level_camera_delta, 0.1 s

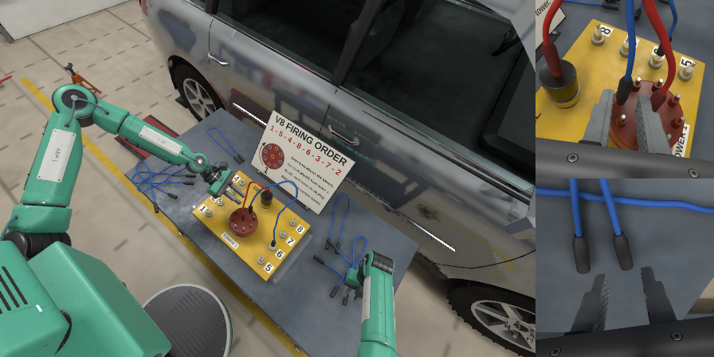R 359 962 100, -15 93 -32, 91 1 -42, 32. L -59 833 423, 73 58 -35, -43 0 -90, 22. Base. Camera 1023, 5 85 53, 100 -6 0

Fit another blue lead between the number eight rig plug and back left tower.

R499509499496502501500 L500500499 B500500500
